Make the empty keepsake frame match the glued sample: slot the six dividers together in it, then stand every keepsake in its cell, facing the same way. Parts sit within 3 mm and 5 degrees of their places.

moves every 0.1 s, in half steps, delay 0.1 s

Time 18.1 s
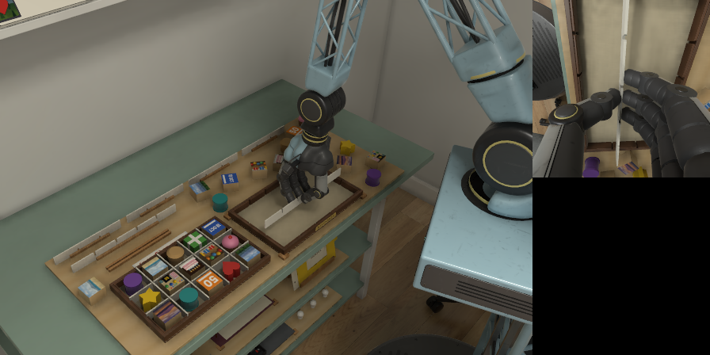C539 R522730518491599506427489567000t500489675i530509677m500509677r470509677e548548500

R506508495498504501500
R505512494
R503512498
hold
R500502500
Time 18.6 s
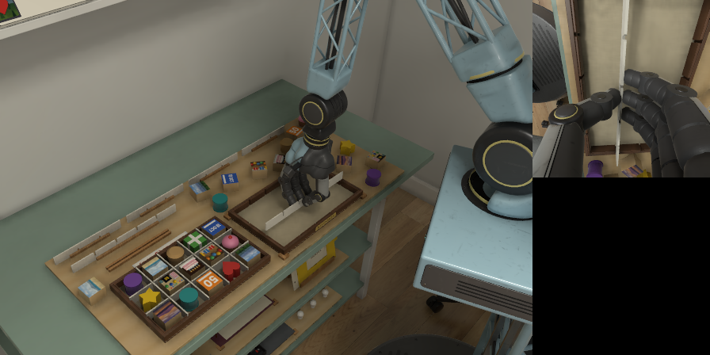C539 R523732517491599505428490569000t500489675i530509677m500509677r470509677e547550502

hold
hold
R499502498501502502500
R499504498
R499506498501500502500
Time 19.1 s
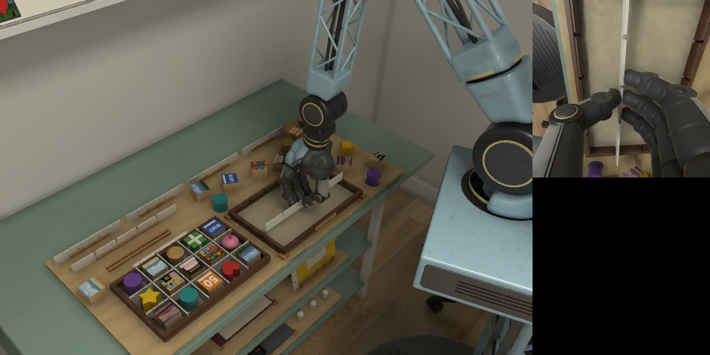C539 R522733517490599505429489569000t500489675i530509677m500509677r470509677e547550502

R500506500
hold
R504502502
R502504503502500499500
R501506502
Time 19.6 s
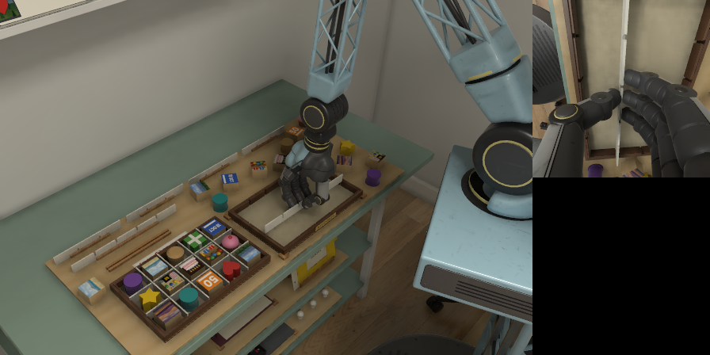C539 R523734517490599506429488569000t500489675i530509677m500509677r470509677e546551503

R499508498503500498500
R499508498
R499510498
R500510500502500499500
R500510500
